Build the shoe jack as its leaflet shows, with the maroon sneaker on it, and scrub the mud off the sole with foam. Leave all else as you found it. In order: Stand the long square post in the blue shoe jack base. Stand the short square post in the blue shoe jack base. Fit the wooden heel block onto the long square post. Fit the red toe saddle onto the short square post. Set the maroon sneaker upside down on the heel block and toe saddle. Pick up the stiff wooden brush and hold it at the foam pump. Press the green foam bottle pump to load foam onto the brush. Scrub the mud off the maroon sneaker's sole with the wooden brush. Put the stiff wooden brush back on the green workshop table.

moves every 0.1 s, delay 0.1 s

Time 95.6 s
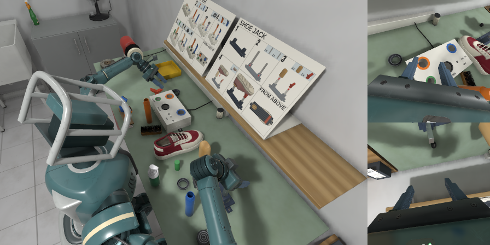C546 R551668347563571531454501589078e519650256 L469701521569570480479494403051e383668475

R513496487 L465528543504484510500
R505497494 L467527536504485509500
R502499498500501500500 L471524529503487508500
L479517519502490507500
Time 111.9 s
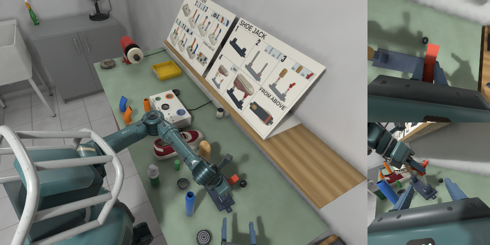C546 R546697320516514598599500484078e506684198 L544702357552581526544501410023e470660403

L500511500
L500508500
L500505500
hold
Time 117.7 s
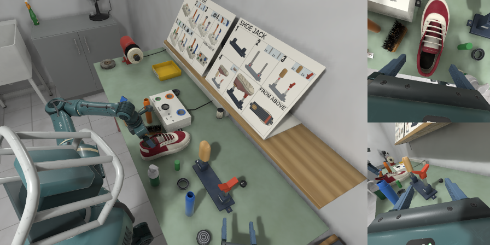C546 R546697320516514598599500484078e506684198 L460706422529595514543500410110e369660425

L517534508
L514535506
L510530504
L507522503
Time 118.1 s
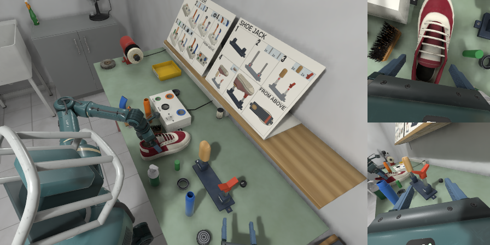C546 R546697320516514598599500484078e506684198 L465719424529595514542500409110e374661427

L506516503
L504512502500500500460
L502506501500500500460
L500502500500500500460
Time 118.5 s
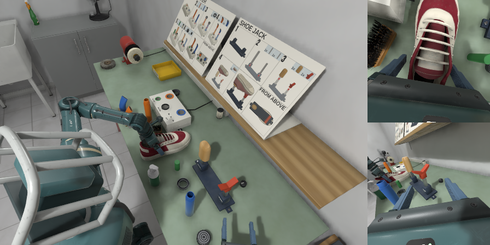C546 R546697320516514598599500484078e506684198 L467726425529595514542500409098e378662429

L500500500500500500460
L500500500500500500460
L500499500500500500460
L500499501500500500490
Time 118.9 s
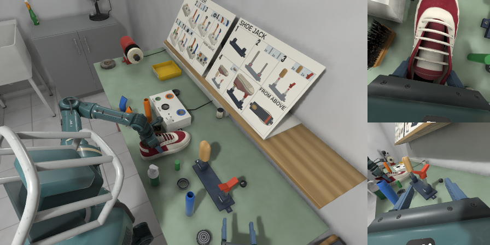C546 R546697320516514598599500484078e506684198 L467726425529595514542500409074e378662429

L500499501500500500490
L500499500500500500490
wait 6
L500499500
hold
hold
L500492500
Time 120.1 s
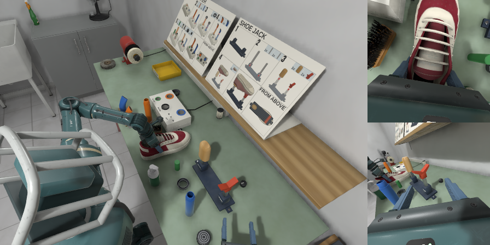C546 R546697320516514598599500484078e506684198 L467726425529595514542500409074e378662429

L500484500
L501474498
L501465495499499499500
L503457489497498498500
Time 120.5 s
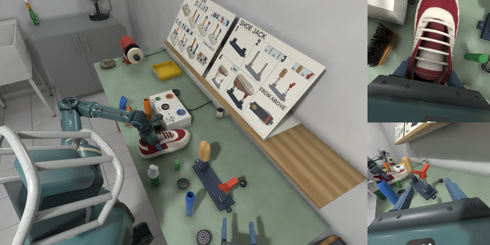C546 R546697320516514598599500484078e506684198 L467718424528595513542500409074e377662429

L505452483495496498500
L507448476493495499500
L510445472491494499500e523495507
Re500499500 L512445470490494498500e527490508
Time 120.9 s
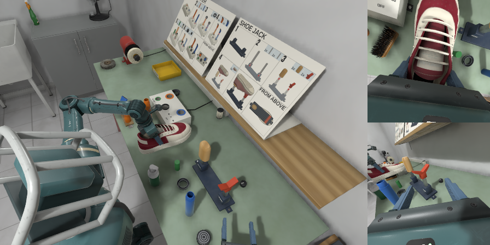C546 R546697320516514598599500484078e506684198 L470698417529596507548492413074e384660431

L513445470489494497500
L514445469489495497500
L516445468488495497500
L519447467487495497500
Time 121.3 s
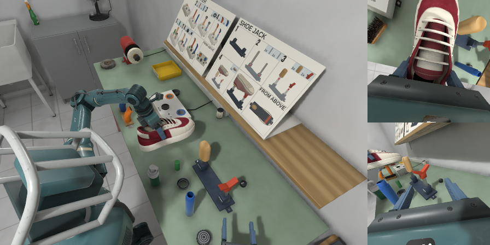C546 R546697320516514598599500484078e506684198 L474678406531595496554479419074e394656433

R500499500500500500532 L520448467486495497500e537479500
R498496501501499498500 L522449466485495496500e533479498
R496490502502497496500 L523449465483495496500e532480496
R492481504503494493500 L526451463481496495500e532482494
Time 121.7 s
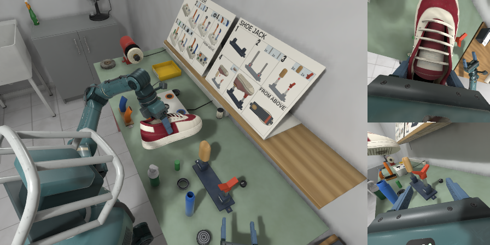C546 R545696320515513598599498485092e506684198 L484654390535591477560459431074e413646433

R489471505505492489500 L528453462480496495500e530484493
R483460506507489484500 L531457461477497495500e528490493
R479451507508486480500 L532461460474498494500e526497494
R477445508509484478500 L530471462472500494500e520506497
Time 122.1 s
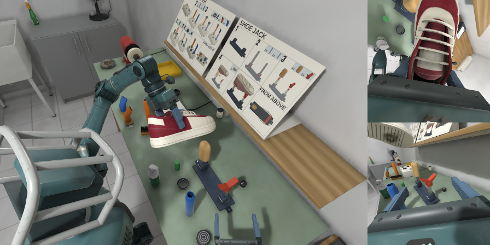C546 R541685322506505600599484495110e506686199 L494637375541580456560440448074e423641430

R475444508510483478500 L526480466472501495500e514514500
R472447507510484478500 L521491471472502496500e510521502
R470451506509484478500 L516499474472503496500
R468458505509484479500e518501524 L509508478471505497500
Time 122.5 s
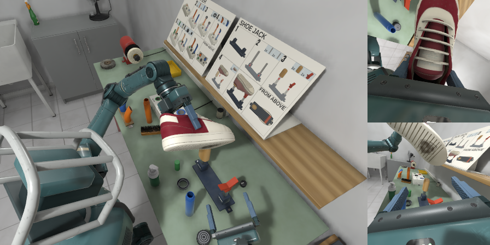C546 R531662326482494598587453513110e512690207 L506628360545553428556421476074e430646430

R468465505509485480500 L503514482472506498500
R470475504508487483500 L496520487473506500500
R475483503506490486500 L491524489475506501500
R483490502504493490500 L488523493479506501500e489551498
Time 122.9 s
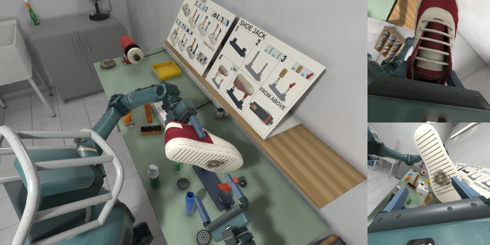C546 R516646328457492590564427524110e520690219 L507634352538514409554417509074e429668432

R489494502503495494500 L488520496483505501500e493545494
L490514497489504500500e494535494
L493508498493503500500e497523495
L496503498
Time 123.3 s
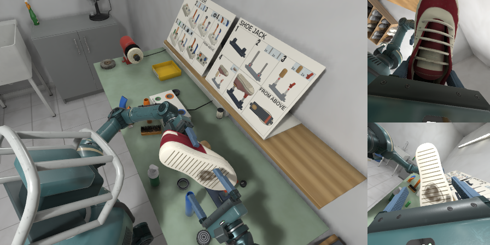C546 R512644329451492587557421524110e521690221 L502642350532495405557421523074e426683429

hold
hold
hold
L500499500499500499500
hold
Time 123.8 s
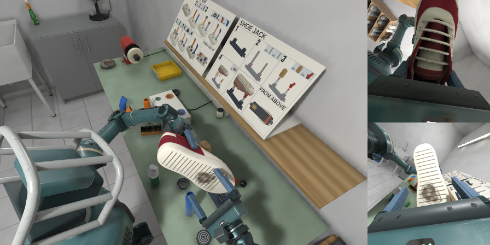C546 R512644329451492587557421524110e521691221 L502643349531494405557421524074e426684429

hold
R496499505 L500499500
R493499512
R488497521501499501500
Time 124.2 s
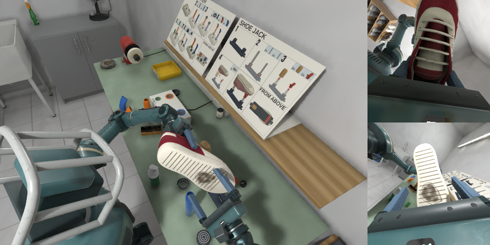C546 R512644330451492587557422525110e522690223 L502643349531493405557421524074e426684429

R485496526502499501500
R484497526
R486497523
R490497517
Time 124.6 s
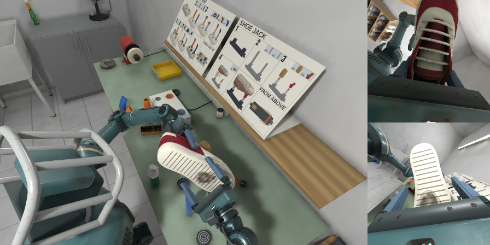C546 R506643341451490586557422524110e526690232 L502643349531493405557421524074e426684429

R494498511500500500460
R497500505500500500460
R499500502500500500460
R499500500500500500460
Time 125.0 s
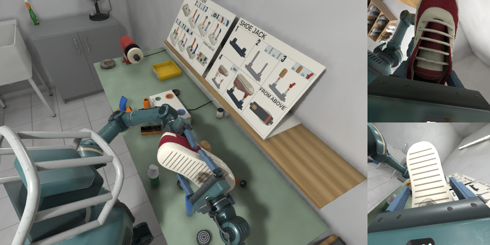C546 R503642345451490586557422524096e527689235 L502643349531493405557421524074e426684429

R500500500500500500490
R500500500500500500490
R500500500500500500490
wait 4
L500499500500500500536
hold
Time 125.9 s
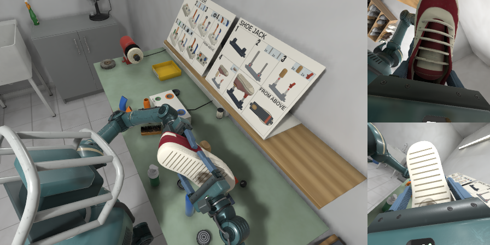C546 R503642345451490586557422524090e527689235 L502643349531493405557421524074e426684429

hold
hold
hold
hold
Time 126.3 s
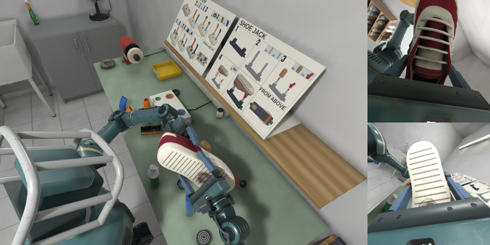C546 R503642345451491586557422524090e527689235 L502642349531493405557421524105e426684429

hold
hold
L499501503
L497501509e496509498
L493501518e494516496
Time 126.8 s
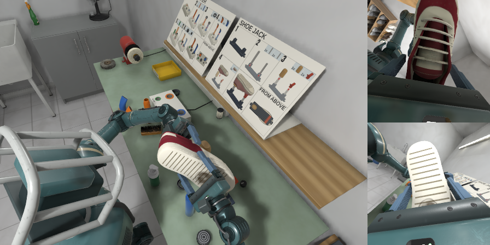C546 R503642345451490586557422524090e527689235 L502643350531493405557421524110e425685429

L490502527e490518496
R501496500500501501500 L489503533e488517496
R504490500498501501500 L488503535e490517495
R509481500496502501500 L490503531e492513496
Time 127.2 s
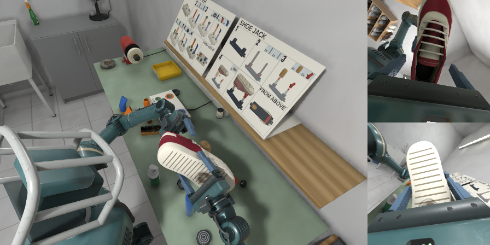C546 R504641345451490587558422524090e528687235 L498644362531493405557422524110e421692427

R516470500493504503500 L492502523e493507498
R524460501489505504500 L495501513
R532455504484507505500 L498500505
R538460510480508506500
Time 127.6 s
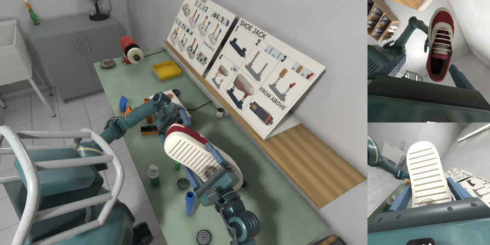C546 R512628345456500590563429531090e532670236 L495644371531493405557422524110e419694427

R541472515477509507500
R540487520476509508500
R536502525475510507500
R529518530474509506500
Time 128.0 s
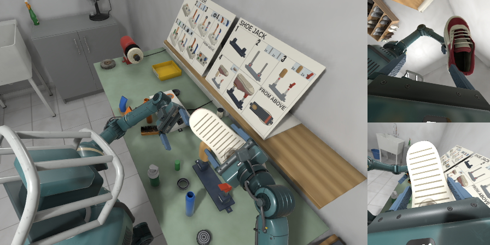C546 R529619352467527590575450543090e533649247 L495644371531493405557422524110e419694427

R521530534473508506500
R513540537474508506500
R506547539474508505500
R499551539476507504500
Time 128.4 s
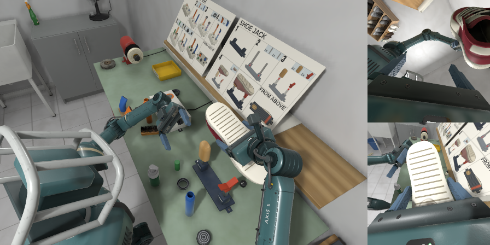C546 R537630364472554580583472548090e532641260 L495644371531493405557422524110e419694427

R492551537477506503500
R488549534480505503500
R486543529483504502500
R489534521488503502500
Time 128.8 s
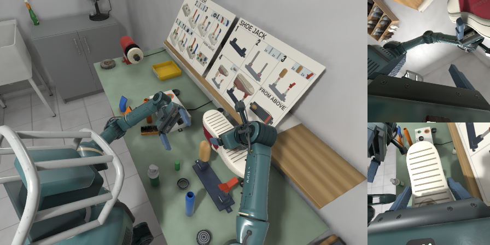C546 R534653381475577559589495545090e525639284 L495644371531493405557422524110e419694427

R494523511493502501500
R498513503
hold
hold
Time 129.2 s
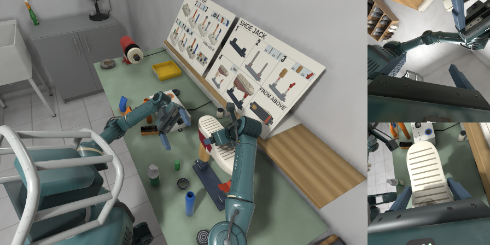C546 R532662385476582552590500543090e523641288 L495644371531493405557422524110e419694427

hold
hold
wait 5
R500499500499500500500 L499501500
hold
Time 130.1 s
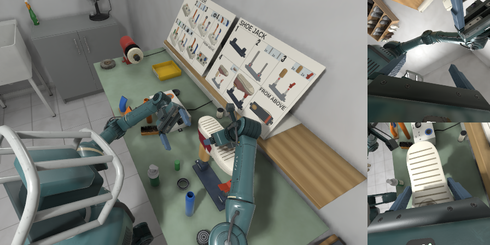C546 R532662385476582552590500543090e523641289 L495644371531493405557422524110e419694427

hold
R500499499
hold
L500500500
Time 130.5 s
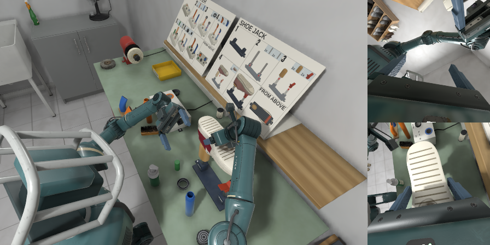C546 R532662385475582552590500543090e523640289 L495645371531493405557422524110e419694427

L502503503500498501500
L505509511502495504500e494500501
L509519523504490509500e489503500
L513530536506484515500e483504500
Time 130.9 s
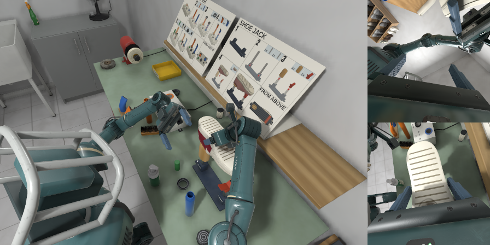C546 R532662385475582552590500543090e523641289 L497649375538498407560424526110e416695427

L515539550507478521500e477503500
L513547563508473525500e474502500
L507552575507469528500e471499500
L498555584506465530500e469497500
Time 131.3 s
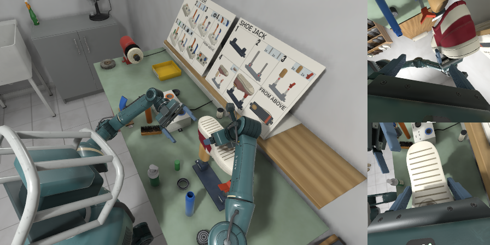C546 R532662385475582552590500543090e523641289 L502668401565525428570444544110e406696427

L487552590505463531500e469494500
L477547590504462530500e472493500
L469540585504462527500e475491500
L465531575504465522500e478491499
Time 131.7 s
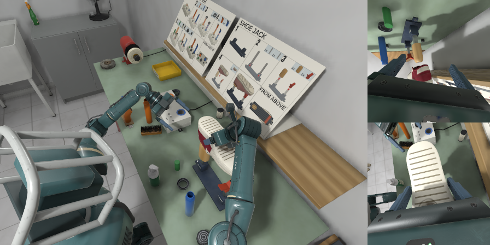C546 R532662385475582552590500543090e523641289 L494688438575559470556468576110e394693427

L466521561503470517500e482491499
L472514545502477513500e487492500
L481508528502486508500e493495501
L491503513501494504500
